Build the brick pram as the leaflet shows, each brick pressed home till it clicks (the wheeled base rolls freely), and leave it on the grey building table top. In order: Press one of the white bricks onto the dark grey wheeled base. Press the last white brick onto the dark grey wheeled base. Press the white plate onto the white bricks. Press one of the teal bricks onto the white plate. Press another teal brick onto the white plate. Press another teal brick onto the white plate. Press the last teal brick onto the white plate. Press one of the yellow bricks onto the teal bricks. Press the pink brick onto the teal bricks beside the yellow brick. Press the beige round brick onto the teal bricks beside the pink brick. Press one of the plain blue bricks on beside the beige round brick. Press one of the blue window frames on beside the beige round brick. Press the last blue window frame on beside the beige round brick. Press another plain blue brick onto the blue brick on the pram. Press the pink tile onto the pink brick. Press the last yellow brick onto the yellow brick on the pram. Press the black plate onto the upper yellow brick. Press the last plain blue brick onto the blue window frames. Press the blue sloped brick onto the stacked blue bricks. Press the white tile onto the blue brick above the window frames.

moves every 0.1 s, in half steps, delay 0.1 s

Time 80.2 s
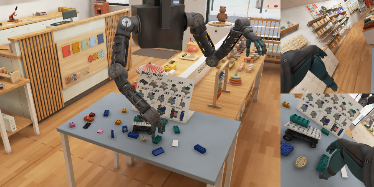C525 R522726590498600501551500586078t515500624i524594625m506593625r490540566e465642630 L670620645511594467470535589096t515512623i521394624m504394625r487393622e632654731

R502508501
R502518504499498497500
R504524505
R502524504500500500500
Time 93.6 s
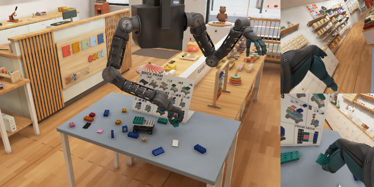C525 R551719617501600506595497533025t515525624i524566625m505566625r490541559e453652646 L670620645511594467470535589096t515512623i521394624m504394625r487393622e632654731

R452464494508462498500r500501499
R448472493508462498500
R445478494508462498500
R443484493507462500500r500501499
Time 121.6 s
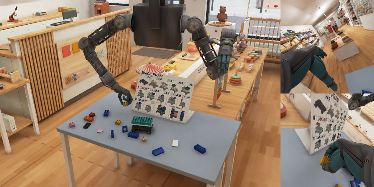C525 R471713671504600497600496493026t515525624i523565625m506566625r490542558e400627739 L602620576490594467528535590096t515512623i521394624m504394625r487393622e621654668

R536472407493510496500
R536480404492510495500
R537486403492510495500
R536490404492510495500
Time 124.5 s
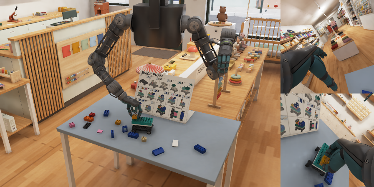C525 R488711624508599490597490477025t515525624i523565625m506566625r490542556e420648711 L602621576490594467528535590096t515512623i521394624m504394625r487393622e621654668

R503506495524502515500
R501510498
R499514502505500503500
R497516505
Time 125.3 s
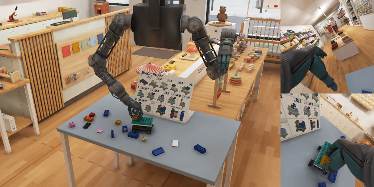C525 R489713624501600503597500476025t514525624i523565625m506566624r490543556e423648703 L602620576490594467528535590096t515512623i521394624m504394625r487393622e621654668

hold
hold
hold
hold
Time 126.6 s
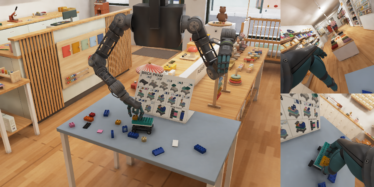C525 R489710624500600504597501476045t514516624i523577626m506576625r490542559e422648703 L602620576490594467528535590096t515512623i521394624m504394625r487393622e622654668

R422470508500516500500t501501500r500500504
R398486512500520500500i501499500
R389496511501520498500
R388500510500520500500r500500501
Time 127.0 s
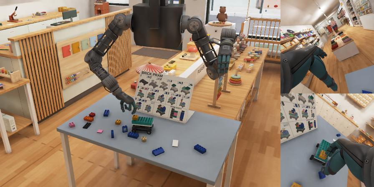C525 R475704625501600503594500466047t515516624i523578626m506578625r490540565e414643710 L602620576489594467528535590096t515512623i521394624m504394625r487393622e621654667

R387502512500522500500
R387502512500522500500
R387504512500522500500
R388504510500522500500
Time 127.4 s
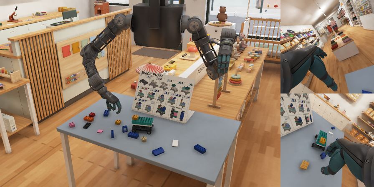C525 R451704628502600503588500452047t515516624i524577626m506578625r490540566e405636720 L602620576489594467528535590096t515512623i521394624m504394625r487393622e621654668

R388508510500522500500
R389510511500520500500
R389512511499520502500
R388514510499522502500
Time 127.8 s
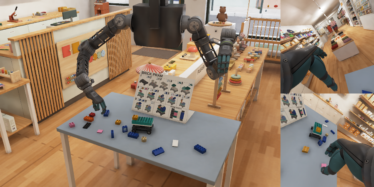C525 R428705630503600503579499439047t515516624i524577626m506578625r490540566e401630727 L602620576490594467528535590096t515512623i521394624m504394625r487393622e621654668

R387520512502522501500
R391526512502522501500
R395530510499522502500
R400538509499520502500
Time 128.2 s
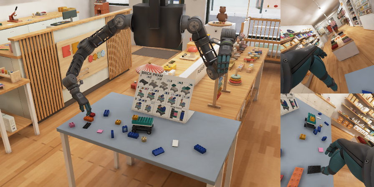C525 R405709633503600502569500427047t515516624i524577626m506578625r490540566e400628729 L602620576490594467528535590096t515512623i521394624m504394625r487393622e621654668

R412546509500518500500
R430550506500516500500
R452552505499516502500
R473548502501512503500
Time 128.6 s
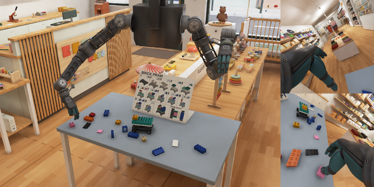C525 R386718635504600502558499419047t515516624i524577626m506578625r490540566e402632725 L602620576490594467528535590096t515512623i521394624m504394625r487393622e621654668

R486540500501508503500
R496524500
hold
hold
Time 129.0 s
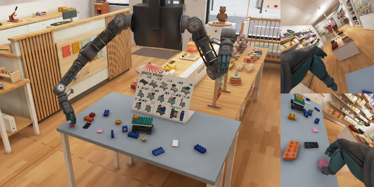C525 R383726635503600502553500415047t515516624i524577626m506578625r490540566e405636721 L602620576490594467528535590096t515512623i521394624m504394625r487393622e622654668

hold
R496512500500502500500
R493522500
R497526498
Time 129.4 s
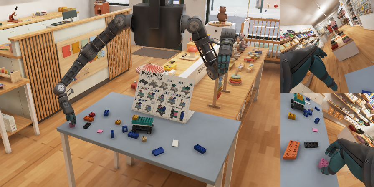C525 R382727636502600502553500415047t515516624i524577626m506578625r490540566e406636721 L602620576490594467528535590096t515512623i521394624m504394625r487393622e622654668

R500524500
hold
R500504500
hold
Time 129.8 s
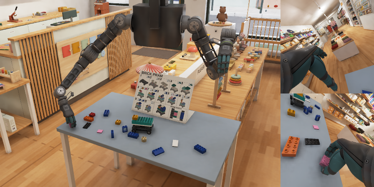C525 R382732636503600502552500415047t515516624i524577626m506578625r490540566e408639718 L602620576490594467528535590096t515512623i521394624m504394625r487393622e621654668

hold
Rt500505501i500494500m500496501
Rt500505501
Rt500505500i500494500m500495500
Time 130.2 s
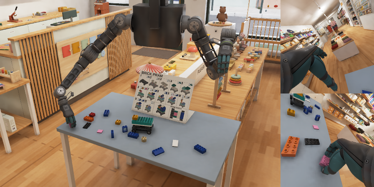C525 R382732635503600502552500415042t515518625i524574626m506576625r490540566e408639717 L602620576490594467528535590096t515512623i521394624m504394625r487393622e621654668

Rt500506500i500494500m500494500
Rt500506500i500494500m500494500
Rt500505500i500494500m500495500
Rt500501500i500499500m500494500
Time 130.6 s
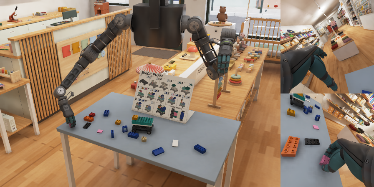C525 R382732635502600502552500415029t515524625i524568626m506569626r490540566e408639717 L602620576490594467528535590096t515512623i521394624m504394625r487393622e621654668

Rt500503499i499498499m500499499
Rt501514497i499493498m500495498r500500499
Rt502525493i498488497m500491496r500500497
R500498500t503531489i498484495m500487495
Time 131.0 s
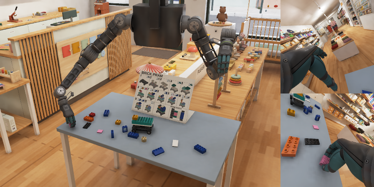C525 R382732635502600502552500415027t515525625i524567625m506567625r490540565e408638718 L602620576490594467528535590096t515512623i521394624m504394625r487393622e621654668

R500482500500502500500r500500497e488486516
R506462499499504502500m499486495r500500497e476476535
R518440497501510503500
R540430496502514504500r500500497
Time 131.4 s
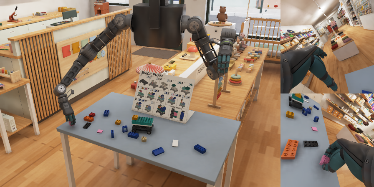C525 R382728635502600501551500414025t515526624i524567626m507568625r490540562e405636721 L602620576490594467528535590096t515512623i521394624m504394625r487393622e621654668

R568432493502518504500
R589440489502518504500r500501497
R604452487501520503500
R608460485501520503500
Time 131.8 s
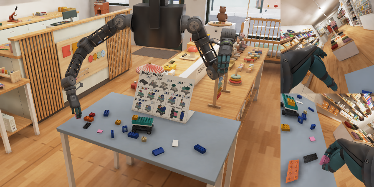C525 R397713633498600503539504408025t515526624i524567626m506567625r490541558e399626732 L602620576490594467528535590096t515512623i521394624m504394625r487393622e622654668

R610470486502520504500r500501498
R611476484502520504500
R613480485502520504500
R611484484502520504500
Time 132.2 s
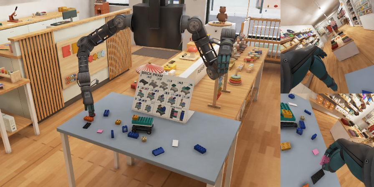C525 R420707630496600505526506404025t515526624i524567626m506567625r490542556e398625735 L602620576490594467528535590096t515512623i521394624m504394625r487393622e622654668

R611486484502520504500
R609488483502520504500
R611490484504520505500
R611492484504520505500
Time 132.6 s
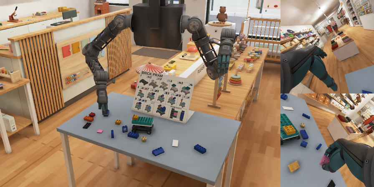C525 R442704627494600508512508401025t515526624i524567626m506567625r490542556e407638732 L602620576490594467528535590096t515512623i521394624m504394625r487393622e622654667

R611494484504520505500
R611496484504520505500
R611496484504520505500
R611498484503520502500
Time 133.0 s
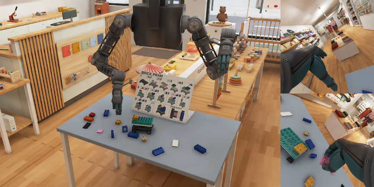C525 R466703624493599512497512401025t515526624i524567626m506567625r490542556e422652724 L602620576490594467528535590096t515512623i521394624m504394625r487393622e622654668

R607500486503518502500
R600500487503516502500
R587502485502514504500
R572504490503514502500e561512462
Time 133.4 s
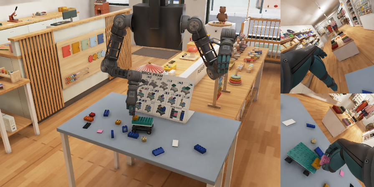C525 R485703621493599515485514402025t515526624i524567626m506567625r490542556e441660714 L602620576490594467528535590096t515512623i521394624m504394625r487393622e622654668

R549512493503510502500
R528518496502506501500
R513516498
hold
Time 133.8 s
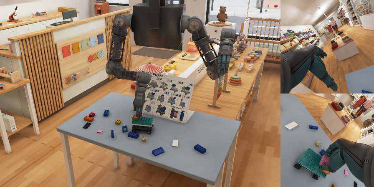C525 R497705620493598518477515404025t515526624i524567626m506567625r490542556e450662709 L602620576490594467528535590096t515512623i521394624m504394625r487393622e622654668

hold
hold
R501502503500502500500
R500506504498502499500
R500510504498504499500
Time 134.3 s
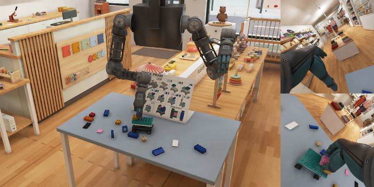C525 R497706620493598517477515404025t515526624i524567626m506567625r490542556e451662709 L602620576490594467528535590096t515512623i521394624m504394625r487393622e622654668

R500512504498504499500
R501512503497504498500
R501512503
R498512503
